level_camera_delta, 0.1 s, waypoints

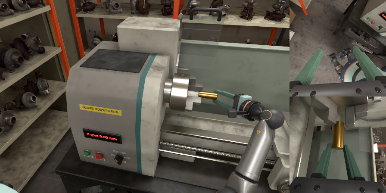R 284 474 664, -41 26 87, 10 -94 33, 30. L -598 362 241, 17 90 40, 90 -31 31, 80. Camera 1678, -1 58 82, 100 1 0

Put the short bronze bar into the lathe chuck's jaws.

R466502506500502500471 L500500500
